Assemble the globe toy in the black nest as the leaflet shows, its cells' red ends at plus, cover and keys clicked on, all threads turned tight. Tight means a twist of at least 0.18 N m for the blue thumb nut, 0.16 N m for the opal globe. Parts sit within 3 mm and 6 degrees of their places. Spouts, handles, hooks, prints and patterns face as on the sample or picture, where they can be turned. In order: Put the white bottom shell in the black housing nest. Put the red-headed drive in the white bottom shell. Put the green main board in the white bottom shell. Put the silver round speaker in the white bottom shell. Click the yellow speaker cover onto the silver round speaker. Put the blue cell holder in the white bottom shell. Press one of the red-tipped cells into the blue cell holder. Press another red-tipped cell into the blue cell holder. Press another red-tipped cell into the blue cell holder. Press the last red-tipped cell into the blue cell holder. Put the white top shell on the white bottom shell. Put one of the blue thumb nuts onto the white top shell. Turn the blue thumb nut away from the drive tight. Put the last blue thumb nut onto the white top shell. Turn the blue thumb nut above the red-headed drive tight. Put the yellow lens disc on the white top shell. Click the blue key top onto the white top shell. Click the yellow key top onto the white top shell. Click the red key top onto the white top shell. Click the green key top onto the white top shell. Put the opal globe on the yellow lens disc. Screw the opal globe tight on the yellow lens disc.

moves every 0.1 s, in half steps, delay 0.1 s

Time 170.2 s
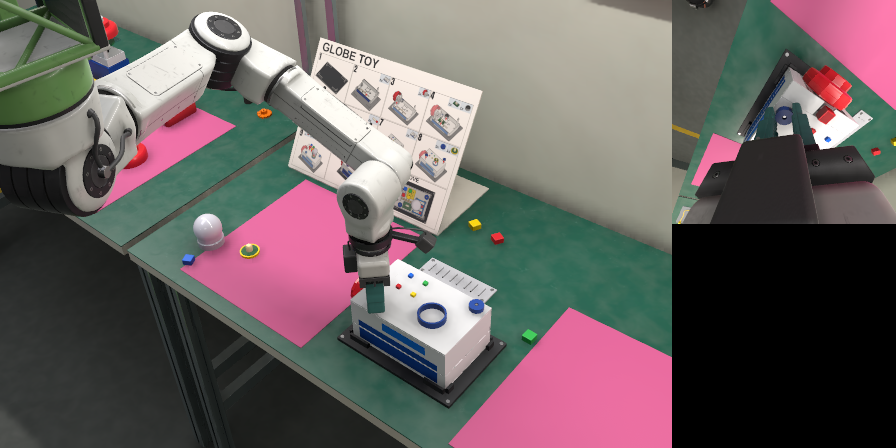C540 R497738483500600500497500600025e440639528

hold
hold
R500500500500496500500
R500500500500478500500
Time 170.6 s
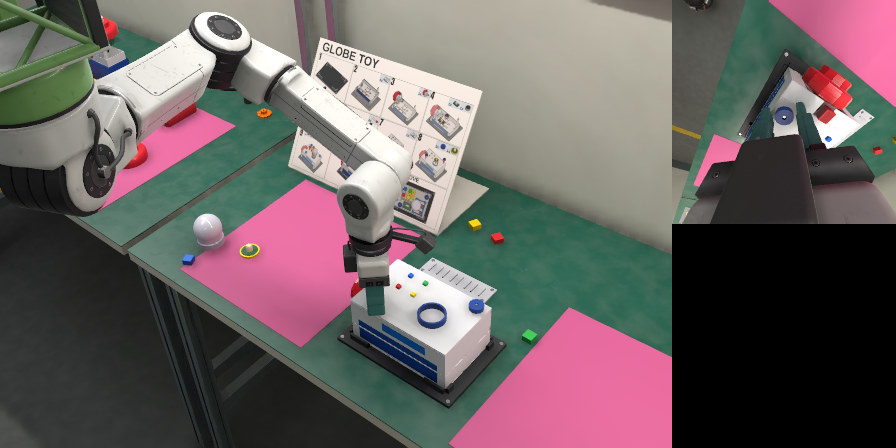C540 R497738483500600500497500600035e440639528

R500498500500452500500e498504500
R500498500500422500500
R500500500500398500500
R500500500500388500500e488520502
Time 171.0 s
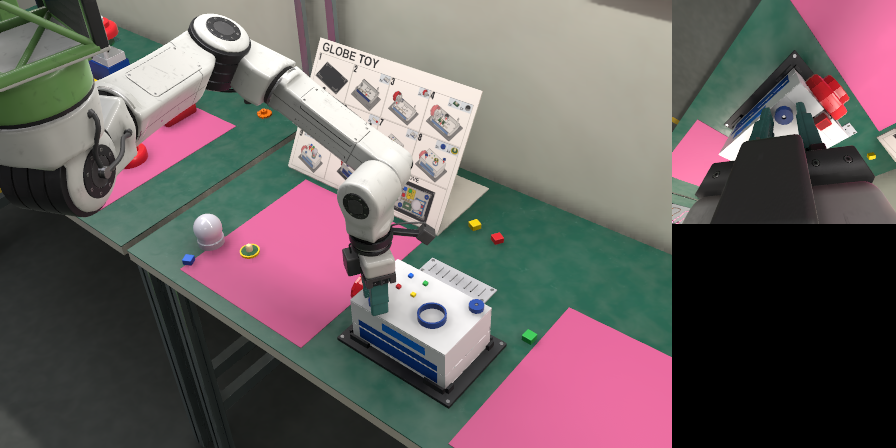C540 R497738483500600500457500590035e439641528

R502500500500386500500
R500500498500384500500e490522500
R500500500500384500500
R500498500500386500500e488522500
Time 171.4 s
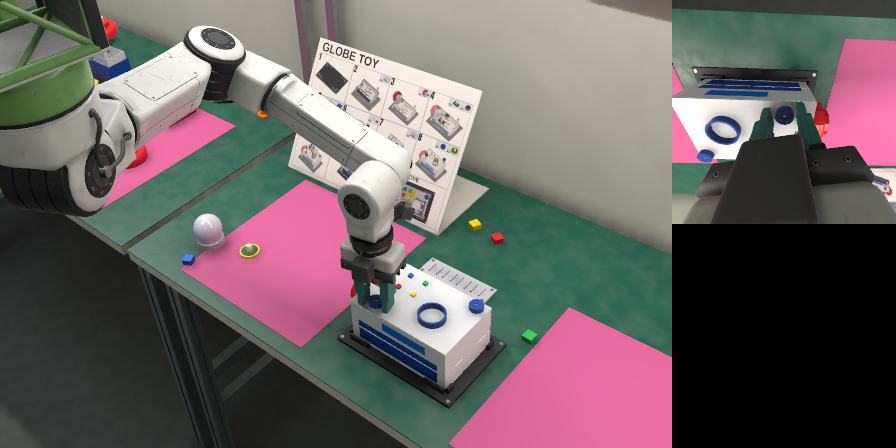C540 R497738483500600500408500539035e437645528

R500500500500386500500
R500500500500384500500
R500500500500384500500e484528499
R500498500500386500500
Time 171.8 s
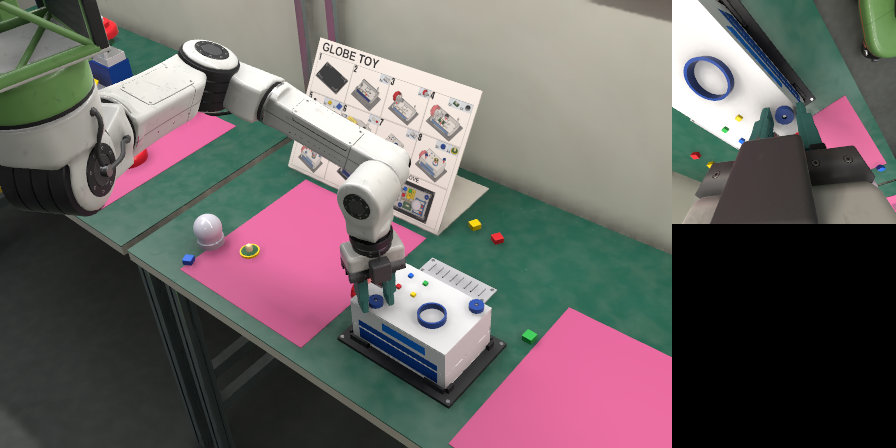C540 R497738483501600500414500449035e433652528

R500498500500386500500
R498500498500384500500e487532494
R500500498500384500500
R500500500500386500500
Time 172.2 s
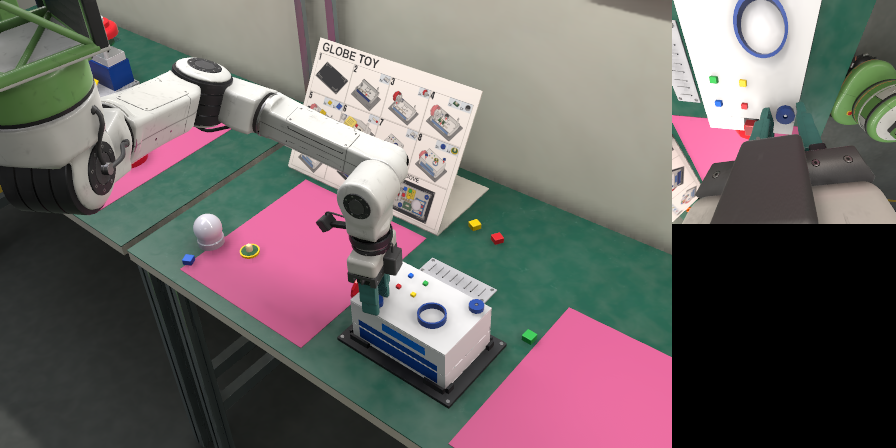C540 R497738483501600500469500405035e430657528

R500500500500386500500e484536491
R500498500500384500500
R500498498500384500500e486538488
R498500500500384500500
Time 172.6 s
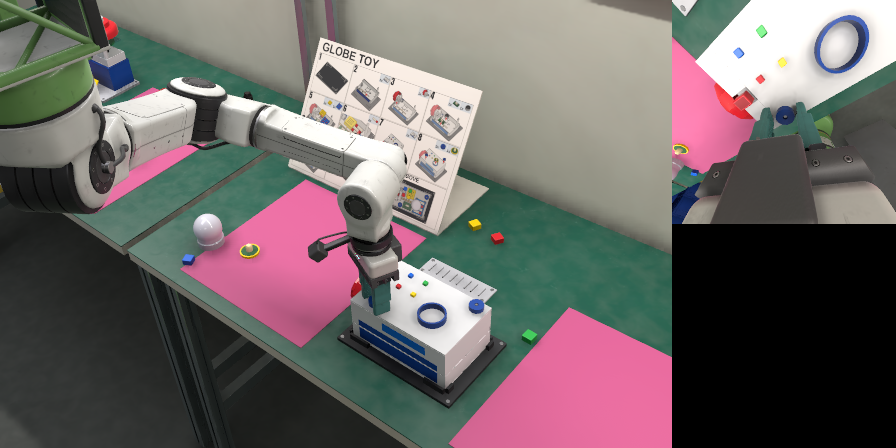C540 R497738483500600500550500413035e427665526

R500500500500390500500e483540485
R500500500498414500500
R500500500500442500478
R500500500500470500500
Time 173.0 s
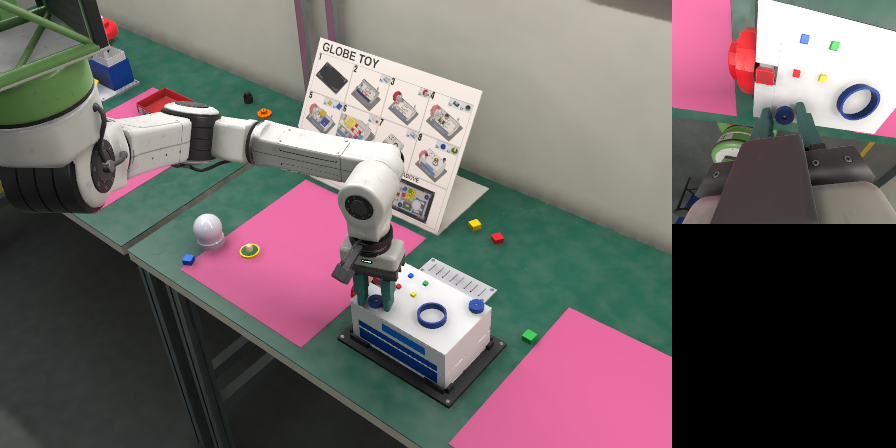C540 R497738483500600500597500475035e424674522

hold
R500500500500498500500
hold
hold
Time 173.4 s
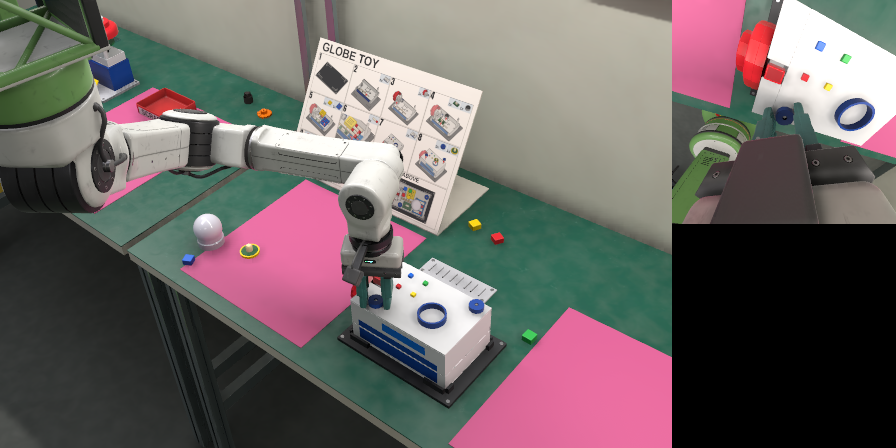C540 R497738484500600500599500484024e423675521

hold
hold
R498500498500524500500e503486508
R498500498500552500500
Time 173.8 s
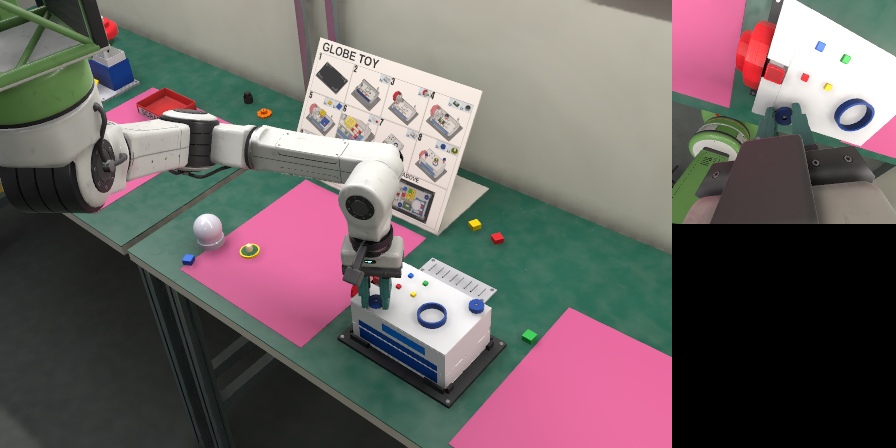C540 R497738483500600500598500478023e424674522

R500500500500582500500
R500500500500604500500e515458518
R500500500500616500500
R498500500502620500500
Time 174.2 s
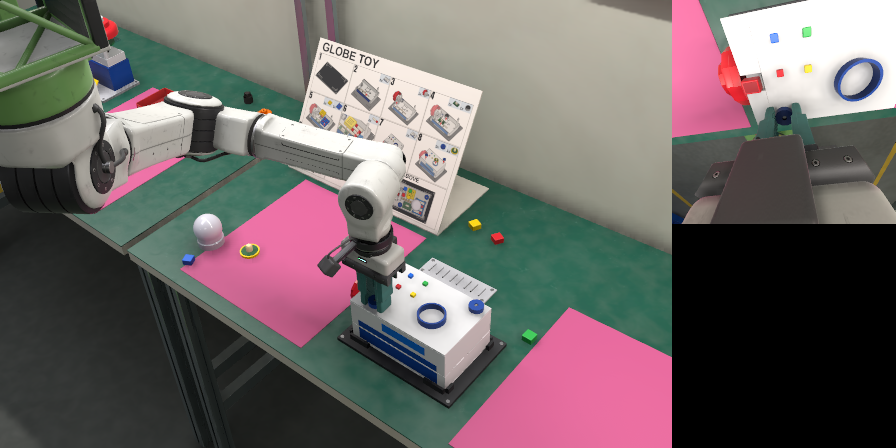C540 R497738483500600500570500428023e426668524

R498500500502620500500e517456513
R498500500502618500500
R498500502500618500500
R498500502502620500500e517460507
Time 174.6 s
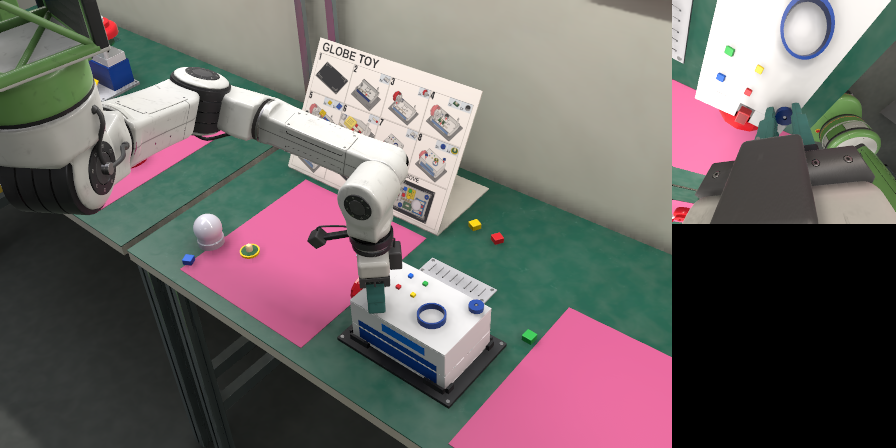C540 R497738483501600499481500402023e430658527

R498500502502620500500
R498500502502618500500
R498500502502618500500e517462505
R499500504502618500500
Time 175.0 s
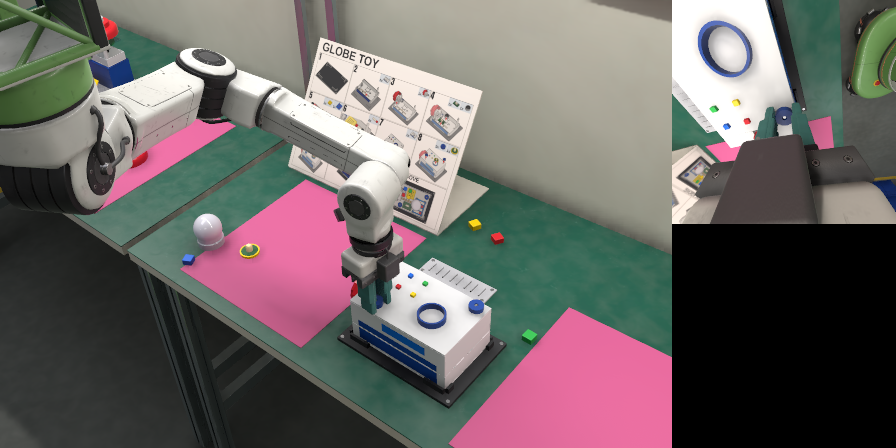C540 R497738483500600499414500450023e434651528

R501500504502620500500
R501500504502620500500e516468501
R501500504502618498500
R500500502502618498500
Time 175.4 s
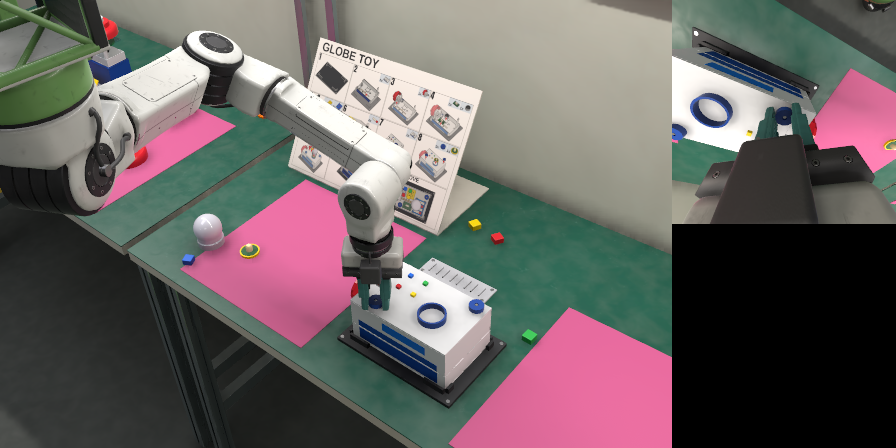C540 R497738483500600499403500522023e436646528

R500500502502620498500e512474500
R500500502502620498500
R500500502502618498500
R500500502502614498500e510480498
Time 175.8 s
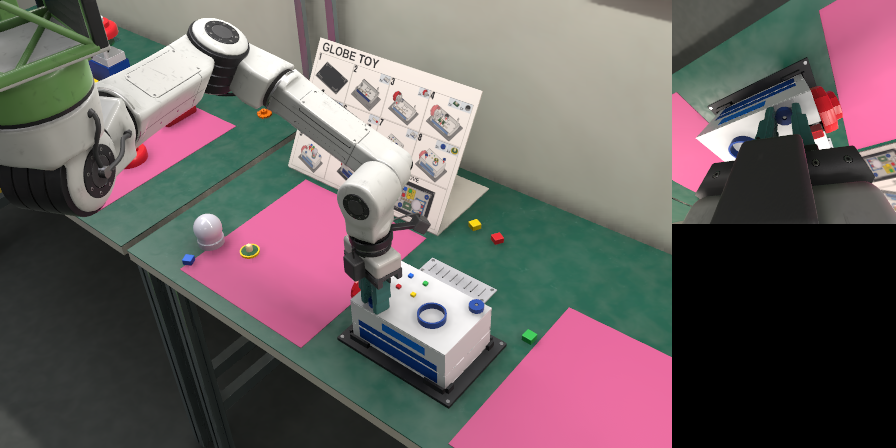C540 R497738483500600500453500588023e439641528

R500500502500590500500
R502500502500562500511
R502500500500532500500
hold
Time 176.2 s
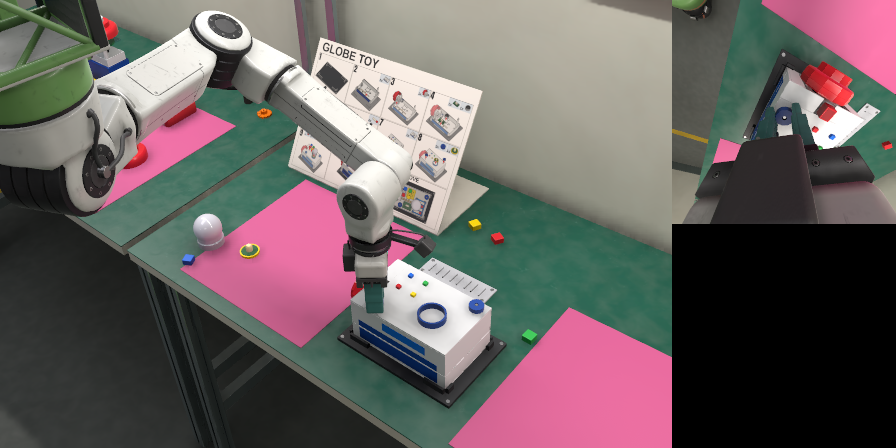C540 R497738483500600500510500599023e441638528

hold
hold
R500498500
R500498500500496500500
